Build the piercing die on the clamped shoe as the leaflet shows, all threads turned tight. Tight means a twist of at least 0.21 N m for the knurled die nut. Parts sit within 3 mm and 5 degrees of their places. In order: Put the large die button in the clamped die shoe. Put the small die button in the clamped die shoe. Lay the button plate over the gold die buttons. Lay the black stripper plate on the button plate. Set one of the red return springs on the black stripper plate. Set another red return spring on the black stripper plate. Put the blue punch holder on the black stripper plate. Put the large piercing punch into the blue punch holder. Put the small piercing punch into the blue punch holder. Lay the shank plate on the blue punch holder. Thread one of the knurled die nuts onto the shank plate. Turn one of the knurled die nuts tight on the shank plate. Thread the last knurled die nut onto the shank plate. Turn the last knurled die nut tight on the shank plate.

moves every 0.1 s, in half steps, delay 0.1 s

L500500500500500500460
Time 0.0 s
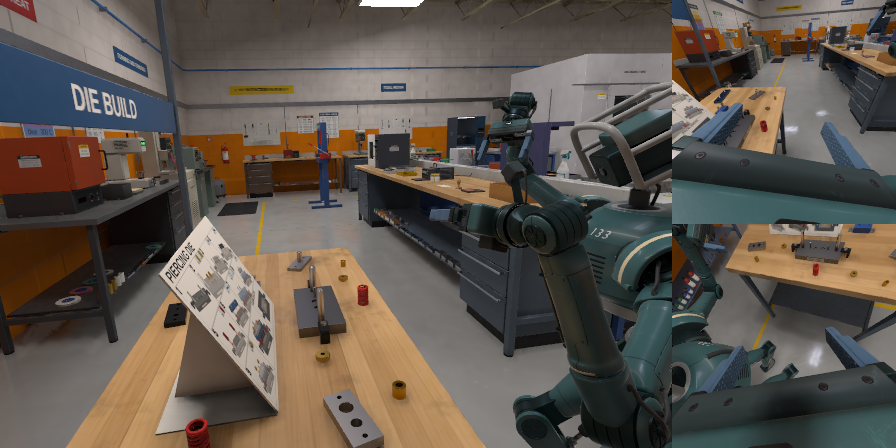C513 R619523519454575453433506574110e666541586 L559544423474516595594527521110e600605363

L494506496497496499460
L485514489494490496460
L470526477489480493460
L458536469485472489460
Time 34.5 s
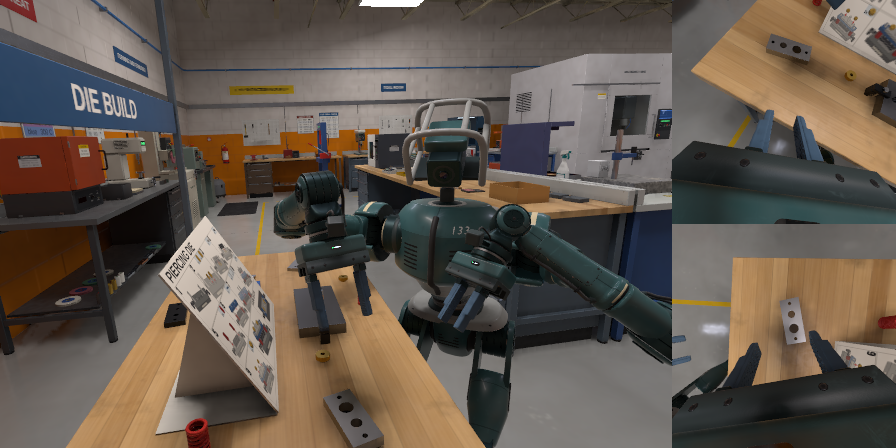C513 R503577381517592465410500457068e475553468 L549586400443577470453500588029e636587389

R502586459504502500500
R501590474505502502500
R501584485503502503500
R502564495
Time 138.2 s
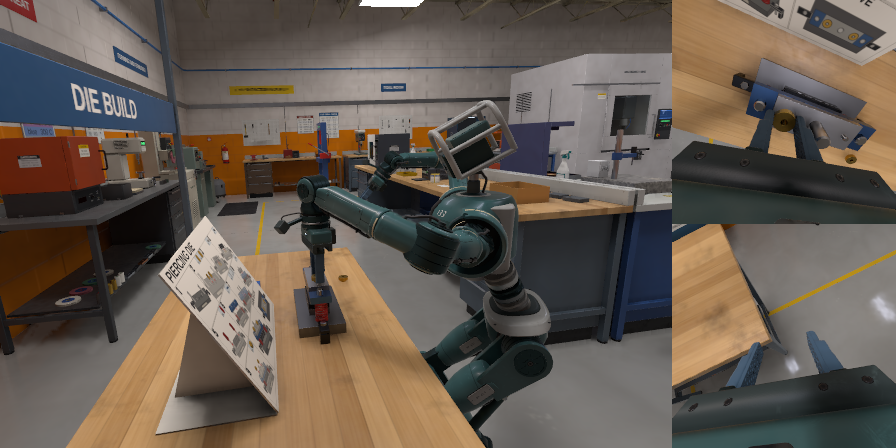C513 R524569631436577506509500600062e628533654 L487585459500600500488500599028e544554415

L500502500500610500500
L500502500500610500500e502500499
L500502500500610500500
L500502500500610500500
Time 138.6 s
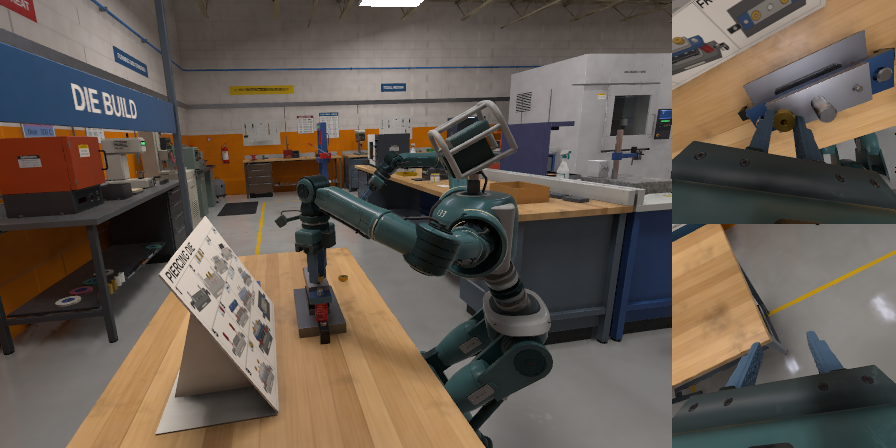C513 R524569631436577506509500600062e628534654 L487585458500600500562500579028e543555415

L498502501500610500500
L499502503500610500500
L499502503500610500500e502498499
L499502503500610500500
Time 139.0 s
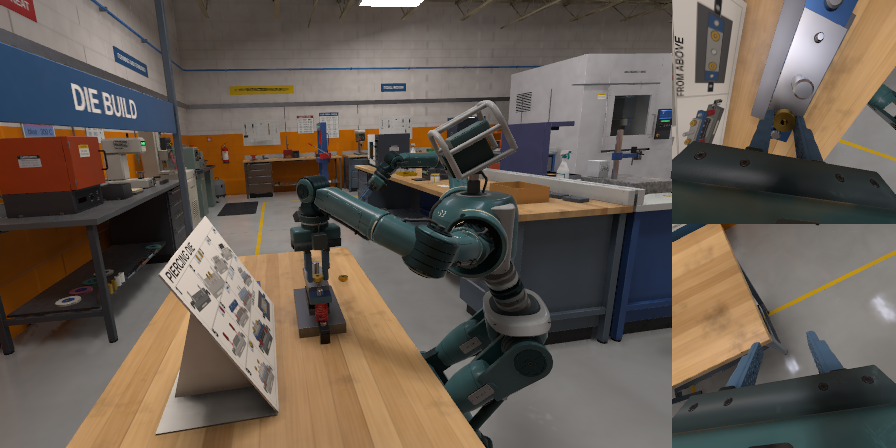C513 R523569631436577506509500600062e628534654 L487585458500600500599500512028e543555415

L499502503501610502500
L499502503501608502500
L499502503500608500500
L499502503500610500500
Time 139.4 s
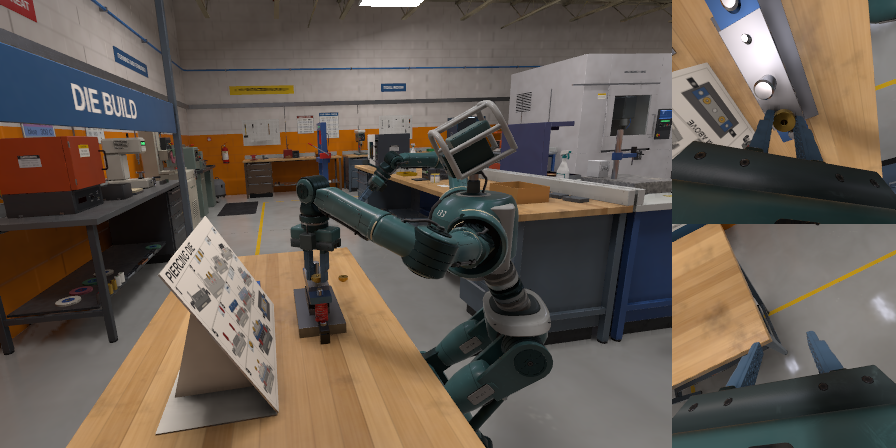C513 R524569631436577506509500600062e628534654 L487585458500600501578500438028e542556415

L501502502500610500500e500500500
L501502502500610500500
L501502504500610500500
L501502504500606500500
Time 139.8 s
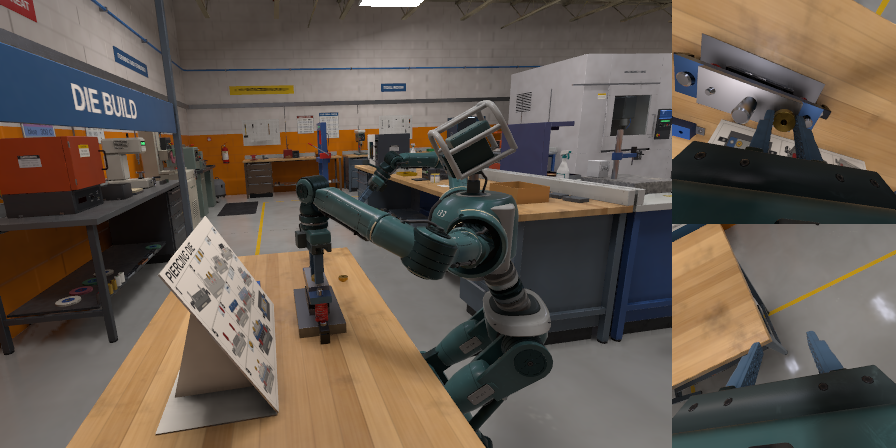C513 R523569631436577506509500600062e628534654 L487585459500600501511501401028e542557415

L501502502500594500500
L501502502500572500500e502498499
L501502502500542500500
hold
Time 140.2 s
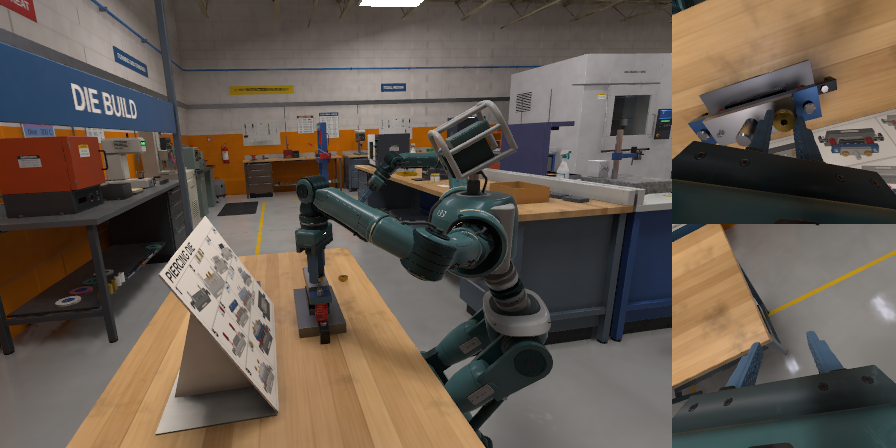C513 R524569631436577506509500600062e628534654 L487585459500600501460501408028e542557415

hold
L501502502500500500500
L501502502500498500510
L503502501500492500509
L503502501500478500500
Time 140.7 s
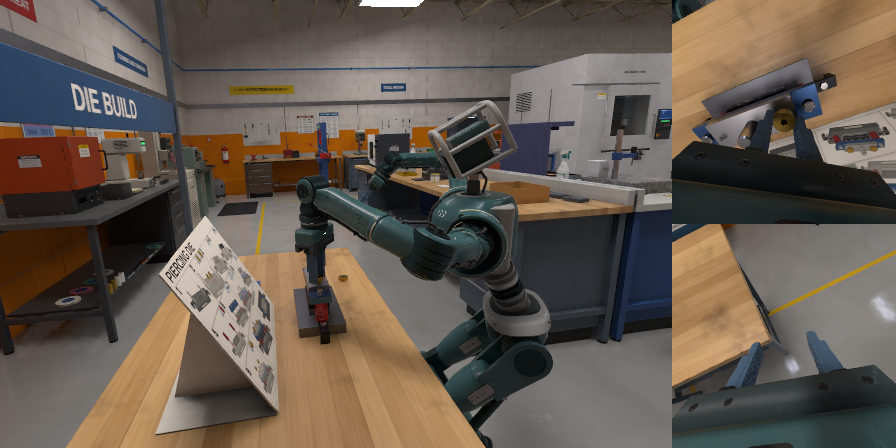C513 R524569631436577506509500600062e628534654 L487585459500600501459501409036e542557415

L502500499500444500500
L502500499500408500500
L502500499500390500500
L502500499500386500500e504494499
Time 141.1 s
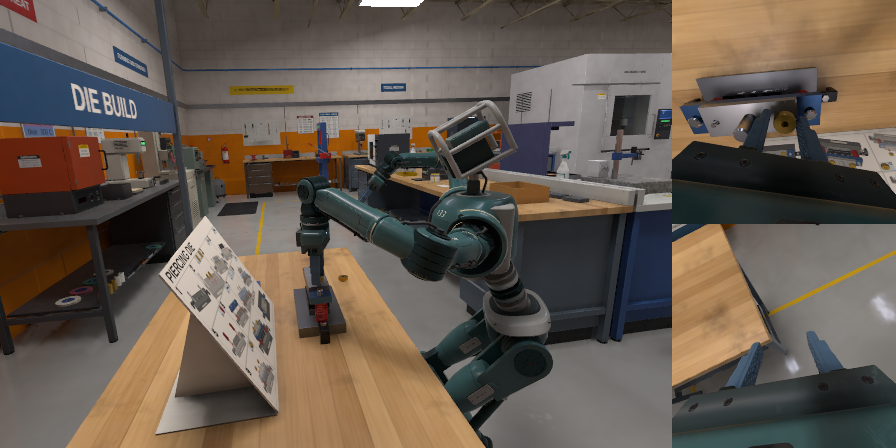C513 R523569631436577506509500600062e628534654 L487585459500600500505500400037e542557415

L500500500500386500500
L500498500501386502500
L500500500503388501500
L500500500502388499500e506494498
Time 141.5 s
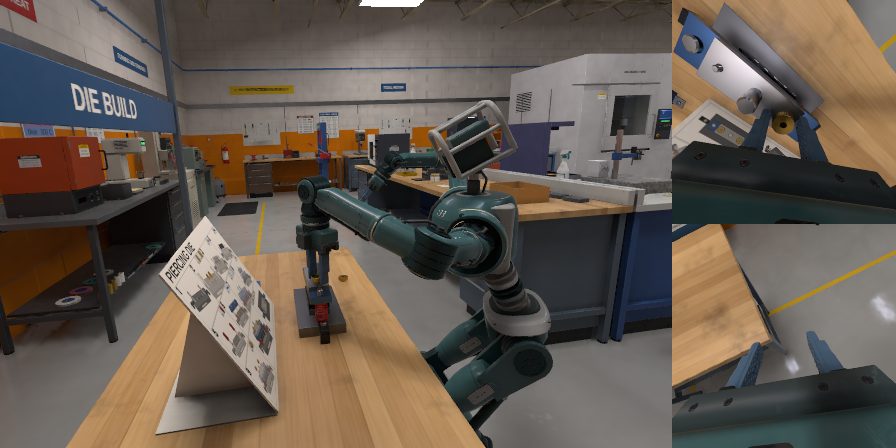C513 R523569631436577506509500600062e628533654 L487585459500600500576500435037e543557414

L500500500502386499500
L500498500500386500500
L500500500500388500500
L500500500500388500500
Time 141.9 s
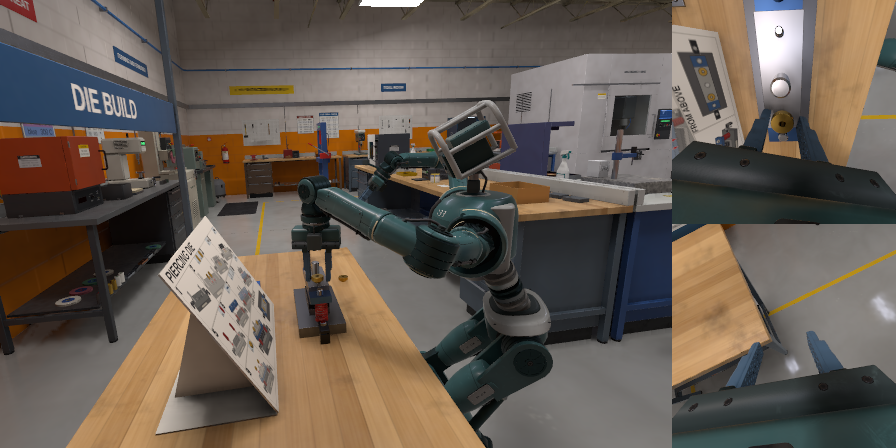C513 R524569631436577506509500600062e628533654 L487585459500600500599500511037e543556415

L500500500500388500500e503492501
L500500500500388500500
L500500500502386499500
L500502500502386499500
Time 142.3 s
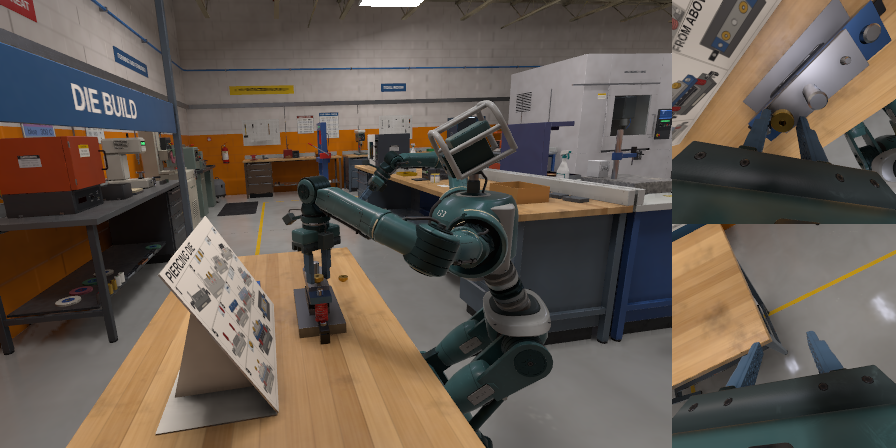C513 R524569631436577506509500600062e628534654 L487585459500600500561500580037e543555415

L500502500500388500500e504494499
L500500500500386500500
L500498500500386500500
L500500500500386500500
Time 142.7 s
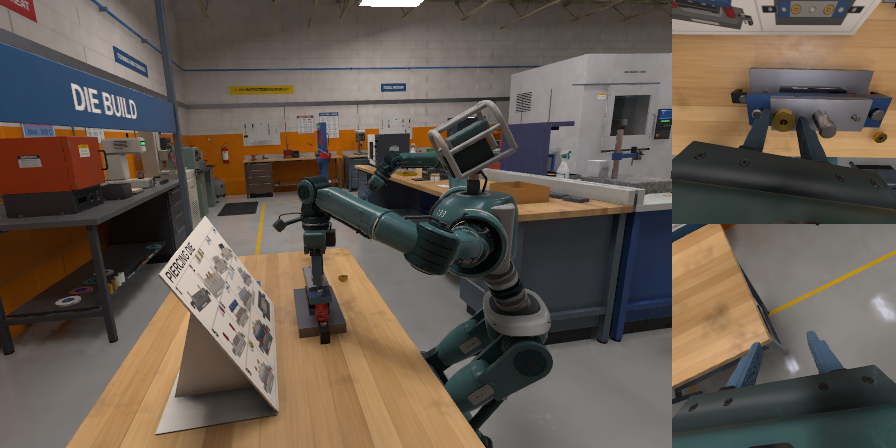C513 R524569631436577506509500600062e628533654 L487585459500600501483499599037e544554415

L500500500500388500500
L500500500500386500500e504492500
L500500500500386500500
L500500500500388500500
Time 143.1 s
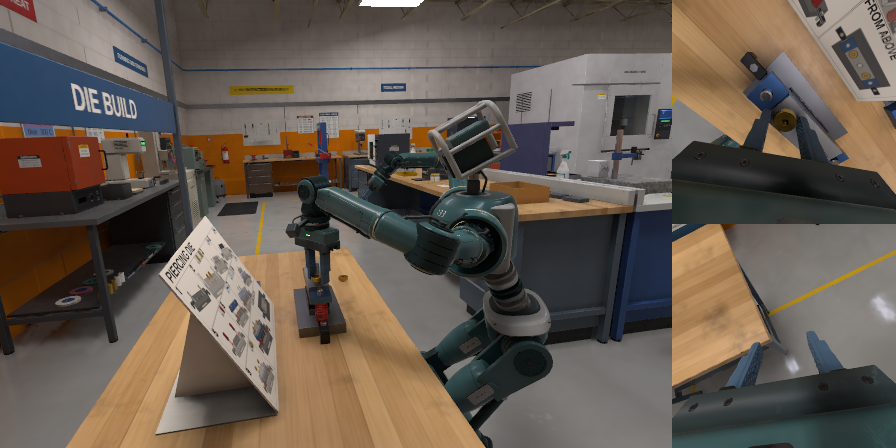C513 R523569631436577506509500600062e628534654 L487585459500600500417500555037e544553415

L500500500502388499500
L500500500502390499500e504494499
L500500500500400500500
L500500500500420500500
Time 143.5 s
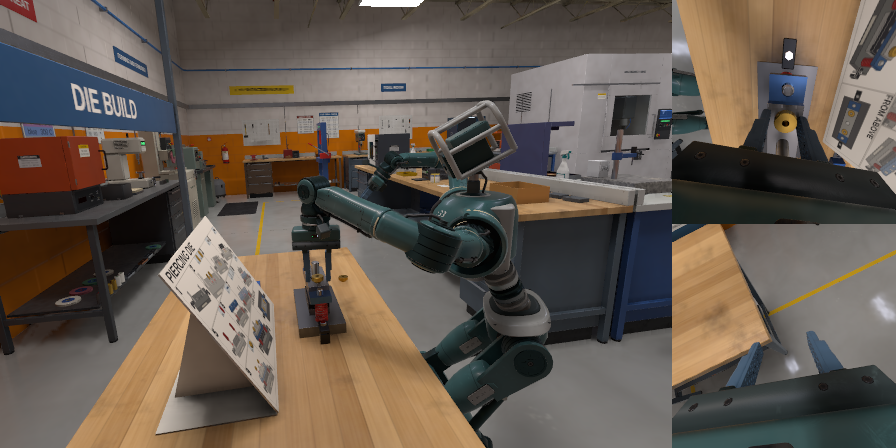C513 R523568631436577506509500600062e628533654 L487585459500600501402500479037e545552415

L500502500500454500500
L500500500500482500500
hold
hold
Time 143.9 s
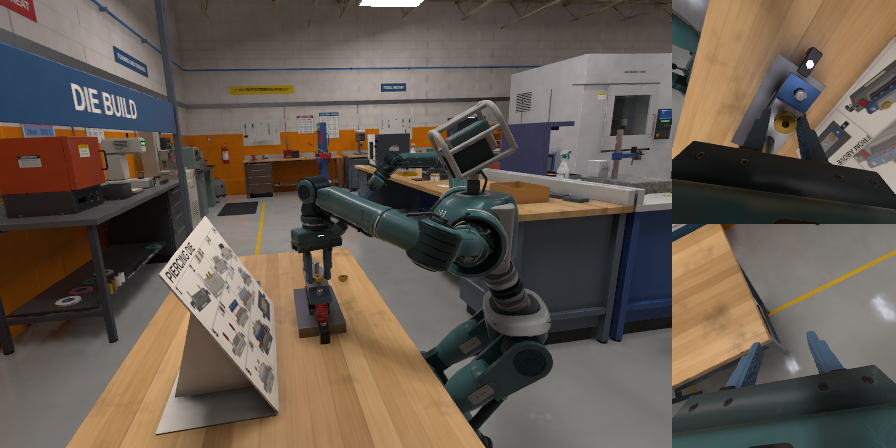C513 R523569631436577506509500600062e628533654 L487585459500600500412500452037e545552415

L500500500500510500463
L500500500500526500500
L500500500500560500500
L503500503500592500500
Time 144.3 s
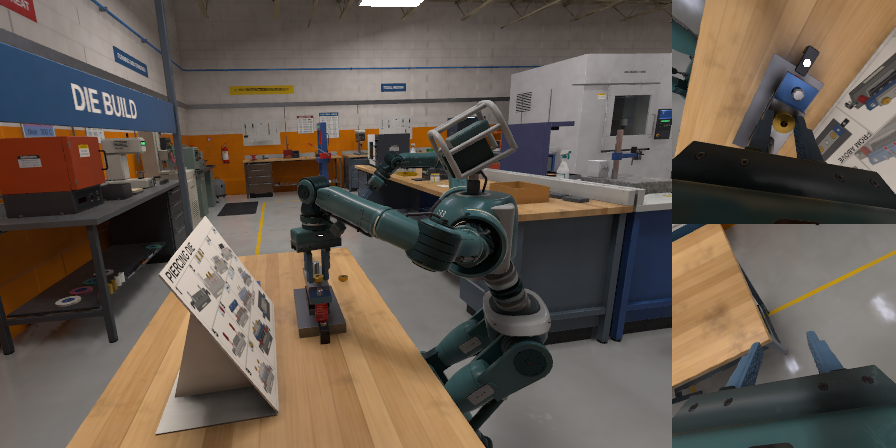C513 R523569631436577506509500600062e628533654 L487585458500600500407500464029e544553415

L503500503500610500500e500500500
L503500503500616500500
L503500503500616500500
L503500503500616500500
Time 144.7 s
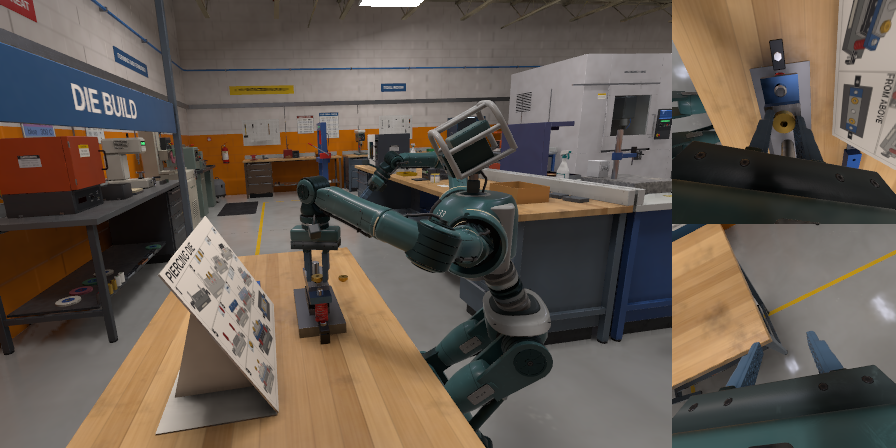C513 R523569631436577506509500600062e628533654 L487585458500600501408499538028e544553415

L503500503500616500500
L503500503500616500500e500500500
L505500502500616500500
L505500502498616501500
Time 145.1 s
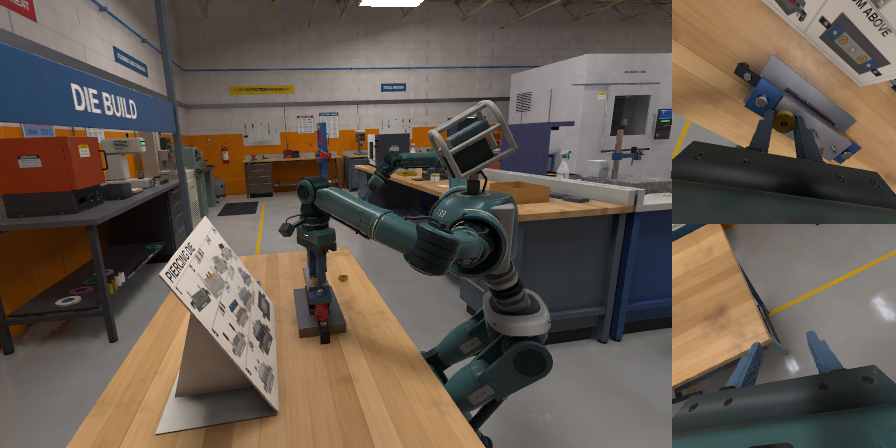C513 R523569631436577506509500600062e628533654 L487585459500600501465499594028e544554415

L505500502497614499500
L505500502499616498500e500500500
L505500502499616498500
L504500500500616500500
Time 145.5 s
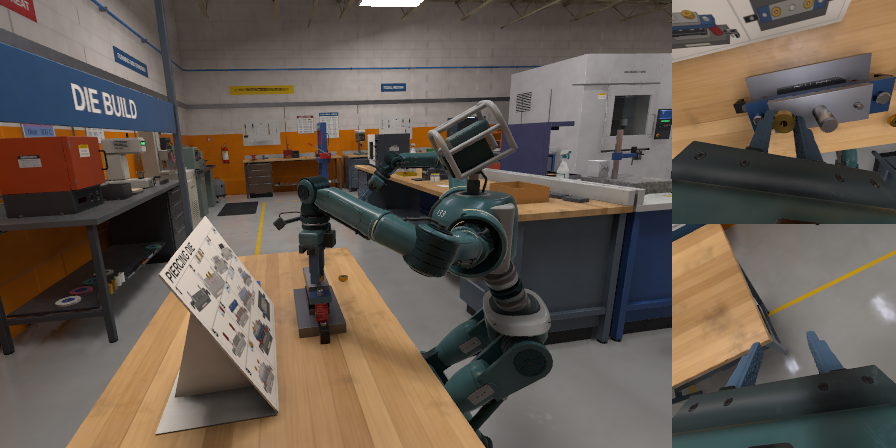C513 R523569631436577506509500600062e628533654 L487585459500600501544500590028e544555415

L504500500500616500500
L503500501497616499500
L503500501497616499500e500500500
L503500501500616500500
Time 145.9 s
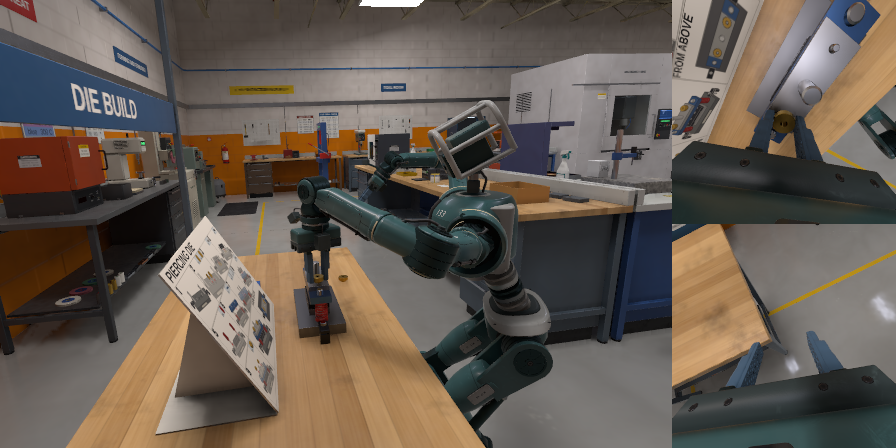C513 R523569631436577506509500600062e628533654 L487585459500600500596500529028e543556415

L503500501500616500500
L503500501500614500500
L503500501500616500500e502500499
L503500501500616500500
